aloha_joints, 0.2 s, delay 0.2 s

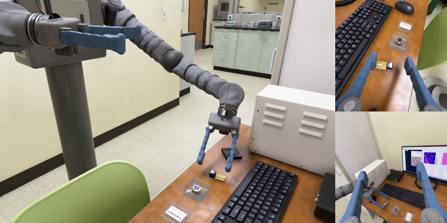R joints 45 55 -40 125 46 -39 -131, 615 -141 1177, 81 58 -7, 58 -81 -4, 124. L joints 52 19 -46 46 -108 72 -93, 708 90 790, 22 -73 -65, -96 -29 0, 72. Camera 998 -458 1232, -60 69 -40, 75 66 0
[0.905, 0.325, -0.803, 0.796, -1.882, 1.262, -1.627, 0.58, 0.793, 0.959, -0.692, 2.190, 0.797, -0.679, -2.284, 1.00]

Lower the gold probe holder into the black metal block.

[0.907, 0.274, -0.799, 0.683, -1.859, 1.236, -1.703, 0.27, 0.793, 0.959, -0.692, 2.190, 0.797, -0.679, -2.284, 1.00]
